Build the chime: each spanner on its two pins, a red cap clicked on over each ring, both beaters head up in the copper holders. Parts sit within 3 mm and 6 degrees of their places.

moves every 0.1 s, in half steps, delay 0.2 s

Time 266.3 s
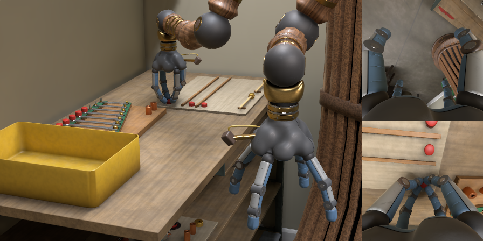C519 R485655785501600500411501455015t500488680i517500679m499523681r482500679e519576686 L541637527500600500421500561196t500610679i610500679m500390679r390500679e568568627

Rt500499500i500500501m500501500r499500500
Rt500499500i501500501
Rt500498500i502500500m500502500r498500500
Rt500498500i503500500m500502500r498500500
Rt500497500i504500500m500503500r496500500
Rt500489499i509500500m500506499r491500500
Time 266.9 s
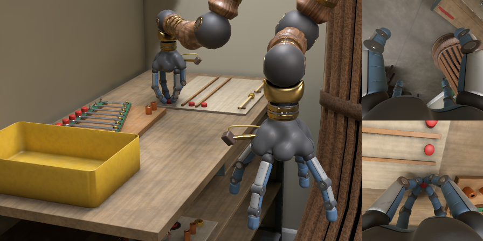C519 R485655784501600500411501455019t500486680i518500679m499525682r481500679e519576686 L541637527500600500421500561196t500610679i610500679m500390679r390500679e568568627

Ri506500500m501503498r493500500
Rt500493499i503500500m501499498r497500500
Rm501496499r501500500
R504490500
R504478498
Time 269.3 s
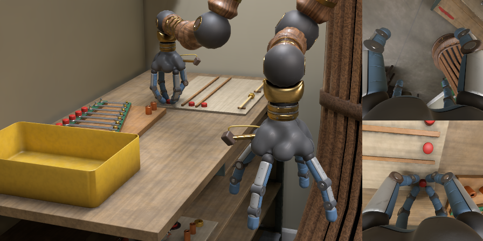C519 R484655784500600500411500455031t500475679i525500679m500525679r475500679e519576686 L541637527500600500421500561196t500610679i610500679m500390679r390500679e568568627

Rt500506500i494500500m500494500r505500500
Rt500506499i494500499m499493499r507500499
Rt500506500i494500500m499492499
R506502500t500501499i499500499m499496498r501500499
Rt500503498i494500497m499492496r505500497
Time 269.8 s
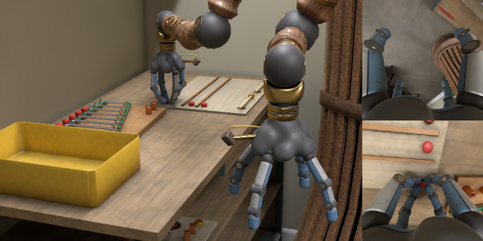C519 R484655784500600500411500455019t500482679i519500679m501521680r480500679e519576686 L541637527500600500421500561196t500610679i610500679m500390679r390500679e569568627

Rt500506496i490500494m500488493r510500495
Rr510500495
Ri491500495
R504496500
R500478498
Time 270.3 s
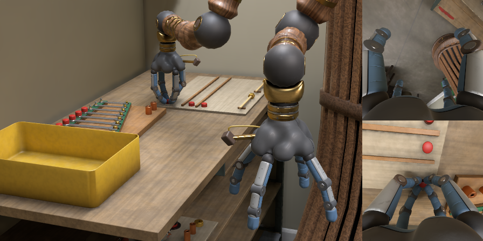C519 R484655784499600500411500455017t500483679i517500679m500519680r481500679e519576686 L541637527500600500421500561196t500610679i610500679m500390679r390500679e568568627

R490454493r508500496
R465440480e471484484
R440440467e459476478
R422444458e457472478
R416450456e457470478
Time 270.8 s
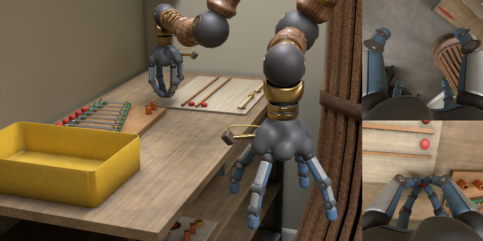C519 R480647782500600500411500455016t500483679i517499679m500519679r481500679e516574684 L541636528500600500421500561196t500610679i610500679m500390679r390500679e568568627

R412462455e457468480
R408476453e459468482
R406488451500502500500e461468484
R406494451e461468488
R406500451e462470490
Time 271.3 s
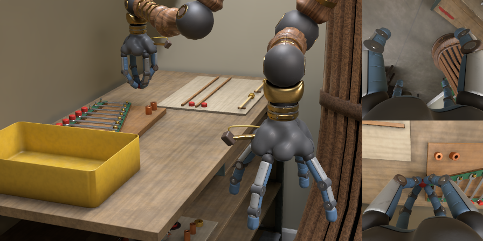C519 R459636771500600500411500455016t500483679i517499679m500519679r481500679e505566678 L541637527500600500421500561196t500610679i610500679m500390679r390500679e569568627

R406504451500498502500e464470494
R410510453e466470500
R418514456e468472504
R432516462e474478507
R447518471e480482509
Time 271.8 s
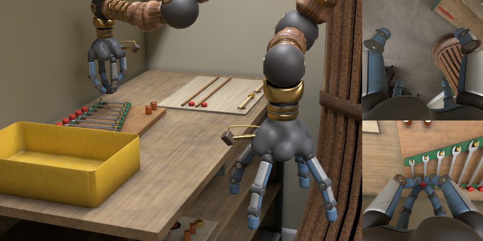C519 R430637757501600500410501455016t500483679i517499679m500519679r481500679e495558676 L541637527500600500421500561196t500610679i610500679m500390679r390500679e569568627

R469516480
R486514491
R496508496
hold
hold
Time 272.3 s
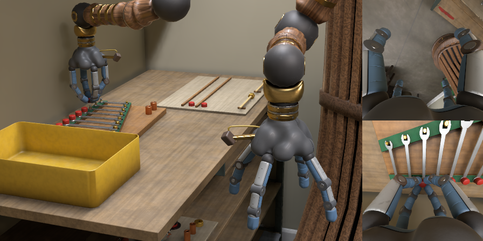C519 R417643750501600500410501455016t500483679i517499679m500519679r481500679e490554678 L541637527500600500421500561196t500610679i610500679m500390679r390500679e569568628

hold
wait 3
Rt500506496m500490495r509499495
hold
R504500500
R502506498
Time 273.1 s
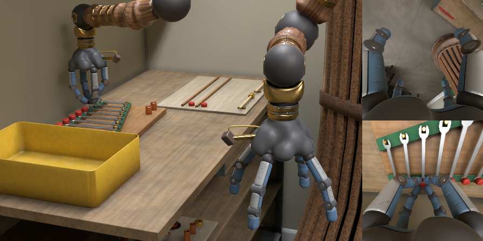C519 R416643750500600500411500455016t500483679i517499679m500519679r481500679e490554678 L541637527500600500421500561196t500610679i610500679m500390679r390500679e569568627

R502508498
R502508500
R502506500
hold
hold
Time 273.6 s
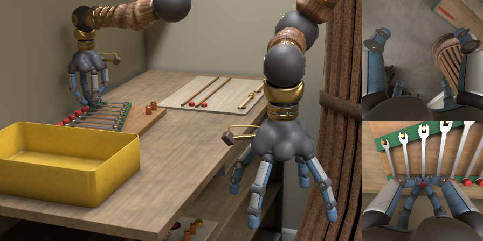C519 R416645750500600500410500455016t500483678i517499679m500519679r482500678e490554679 L541637527500600500421500561196t500610679i610500679m500390679r390500679e569568627

hold
R504508500
R504518498t500510494i486500492m500485492r514500492
R504522500t500516491i478500487m500477487r521500487
R504528500i477500486m500477486r522500487
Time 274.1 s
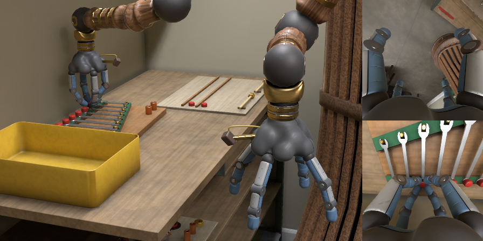C519 R416647750500600500411500455016t500483678i517499679m501519679r482500678e490555679 L541637527500600500421500561196t500610679i610500679m500390679r390500679e569568627

R504526500m499475485
R504522500
R504508500
R504492500
R504492500
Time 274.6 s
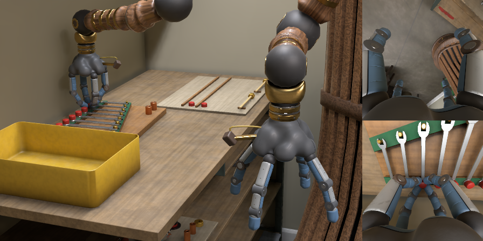C519 R416648750499600500411500455015t500484678i517499678m501518679r482500678e490555680 L542637527500600501421500561196t500610679i610500679m500390679r390500679e569568627

hold
R506494500
hold
Rt500511494i483500490m500481489r517500491
R504494500t500504498i494500497m500493497r506500497
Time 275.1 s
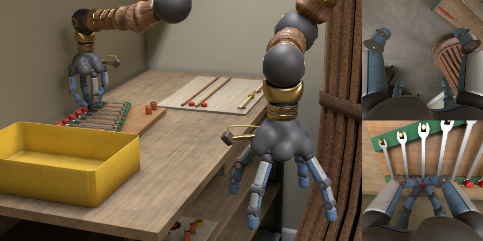C519 R416647750500600500411500455015t500484678i517500678m500519679r482500678e491555679 L541637527500600500421500561196t500610679i610500679m500390679r390500679e569568628

Rt500499500i501500500m500501500r499500500
Rt500499500i501500500
R504490500t500498499i501499499m500501499r499499499
R512474501t500497500i502499499m500501499r498499499e494492492
R524458503500498500500t500494500i505500500m500503499r495500500e501496482
R555462513500494500500t500495501r496500501e521514479
R589476523500490500500t500496501r497500501e539532482
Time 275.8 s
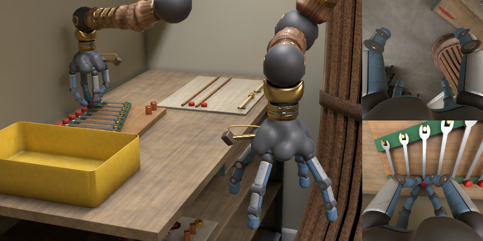C519 R417644750500600500410500456021t500481678i519499678m501522679r480500678e491555678 L541637528500600500421500561196t500610679i610500679m500390679r390500679e569568627

R605484528500488500500i502500501e549540485
R609486528500488498500e553540491
R609488528498488498500e554538497
R609490528498488498500e554538501
R609494528500488498500e556538505
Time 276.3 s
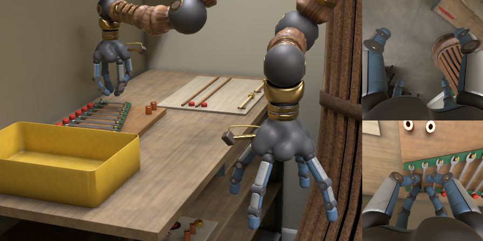C519 R439638756499600501415500448029t500476679i524500679m501525679r476500678e503563672 L541637527500600500421500561196t500610679i610500679m500390679r390500679e569568628

R609498528500488498500e558536507
R609504528498488498500e558534511
R609510528498488498500e558532511
R609514528500488498500e558528511
R605518528500490500500e554524509
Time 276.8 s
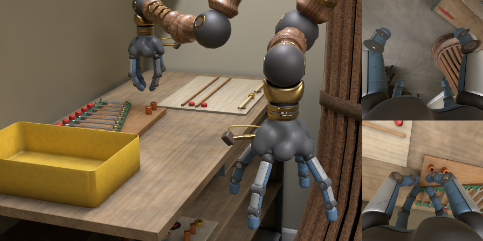C519 R468637764499600501421500438030t500476679i524500679m501525679r476500678e519574673 L541637527500600500421500561196t500610679i610500679m500390679r390500679e569568627

R601522525498490500500e546520508
R593524523498490498500e538514508
R577524520500490498500e528510505
R559524515500492498500
R538522510
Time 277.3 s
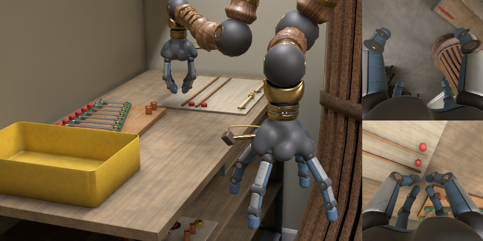C519 R496642772499600500428500430030t500476679i524500679m501525679r476500678e534580675 L541637527500600500421500561196t500610679i610500679m500390679r390500679e568568627

R518518503
R508510500
hold
hold
R502498498
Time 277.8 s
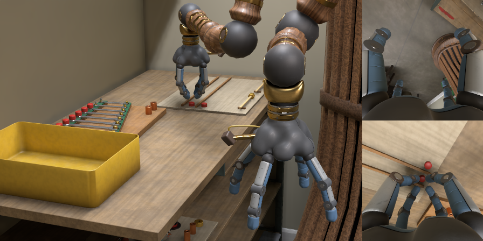C519 R505648774500600500431500428030t500476679i524500679m501525679r476500678e536581675 L541637527500600500421500561196t500610679i610500679m500390679r390500679e568568627

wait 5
Ri504500500r496500500
hold
Ri504500500r496500500
Ri504500500r496500500
Ri504500500r496500500
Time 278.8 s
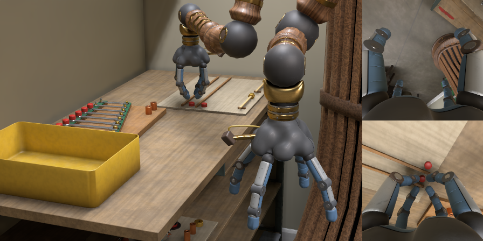C519 R505648774500600500431500428030t500476679i527500679m501525679r473500678e536581675 L541637527500600500421500561196t500610679i610500679m500390679r390500679e568568627

Ri504500500r496500500
Ri504500500r496500500
Ri504500500r496500500
Ri504500500r496500500
Ri504500499r496500499
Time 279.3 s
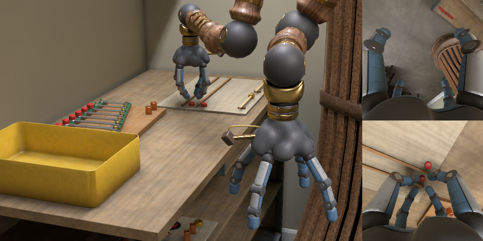C519 R505648774500600500431500428030t500476679i533500679m501525679r468500678e536581675 L541637527500600500421500561196t500610679i610500679m500390679r390500679e568568627

Ri504500499r496500499
Ri504500499r495500500
R502502500i504500500r495500501
R500518500500500502500i505500500r494500501
R500532502i506500501r494500501
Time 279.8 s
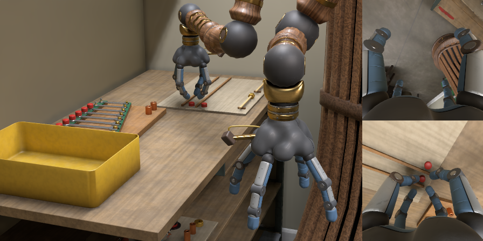C519 R505648774500600500431500428030t500476679i538500678m501525679r461500678e536581675 L541637527500600500421500561196t500610679i610500679m500390679r390500679e568568627

R500532500i506500500r495500500
R502522500i506500501r495500500
R502510498i506500500r495500500
Ri506500501r494500501
Ri506500500r494500500
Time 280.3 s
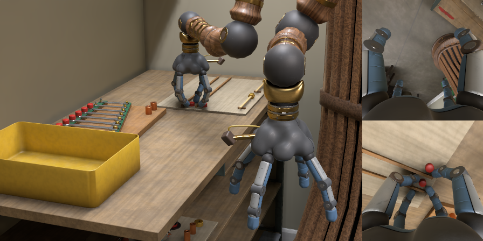C519 R504655774500600500431500428030t500476679i547500678m501525679r454500678e537581676 L541637527500600500421500561196t500610679i610500679m500390679r390500679e568568627

Ri506500500r494500500
Rt500505500i506500500m499496500
Rt500507499i506500500
Rt500507499i505500500
Rt500507499m500496500
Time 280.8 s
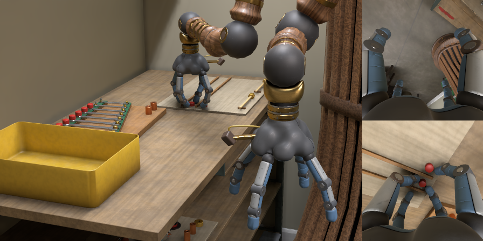C519 R504655774500600500431500428026t500478679i555500679m500523679r446500679e537581675 L541637527500600500421500561196t500610679i610500679m500390679r390500679e568568627

Rt500507499m500496499
Rt500507499m501496500
R502500500t500507499m501495499
hold
Rt500508498
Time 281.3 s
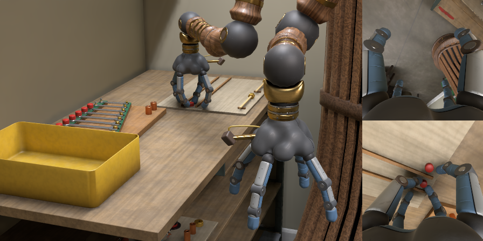C519 R504655774500600500431500428017t500485679i559500679m500522681r445500679e537581675 L541637527500600500421500561196t500610679i610500679m500390679r390500679e568568627

Rt500509496
hold
hold
R504486498
R508474494500502500500
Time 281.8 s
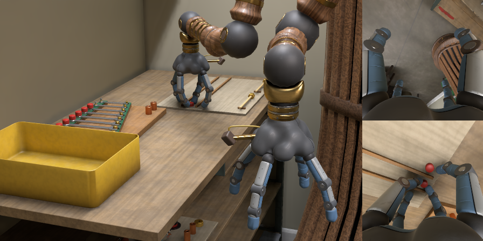C519 R505655775500600500431500428016t500487680i559500679m500523681r445500679e537581676 L541637527500600500421500561196t500610679i610500679m500390679r390500679e568568627

R529478489500512500500
R551490485500522500500
R559496483500528500500
R561498483500528500500
R559498483500526498500
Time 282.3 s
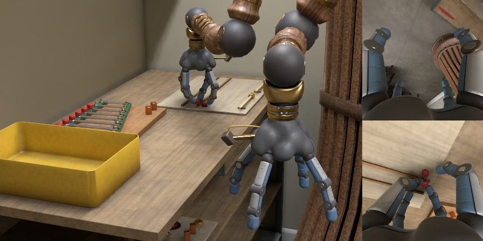C519 R512651772499600500423500436016t500489679i559500679m501525682r445500679e535580671 L541637527500600500421500561196t500610679i610500679m500390679r390500679e568568627

R555500485498524498500
R543506488498518498500t500506497
R528514491500512498500t500507497
R514520495t500506497
R506520500t500504498m499489496
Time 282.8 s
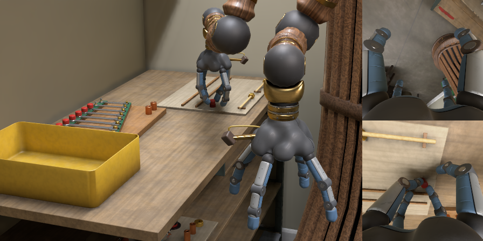C519 R525652768500600500411500454016t500490679i559500679m501526683r445500679e530576665 L541637527500600500421500561196t500610679i610500679m500390679r390500679e568568627

R502514502m499488495
R500506500500500500500
R502504500t500506497
Rm499490496
Rt500505499i497500500m498492496r503500500
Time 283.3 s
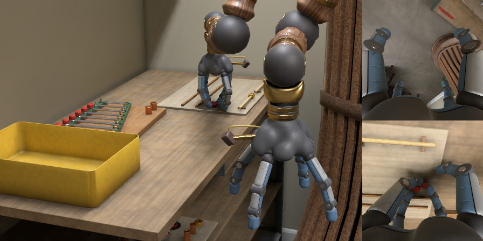C519 R526655768500600500410500456017t500489680i559500679m502526682r445500679e530576665 L541637527500600500421500561196t500610679i610500679m500390679r390500679e568568627

Rt500504499i495500500r505500500
R502504500t500503499
Ri495500500m500493497r505500500
Ri495500500r505500500
Ri495500500r505500500
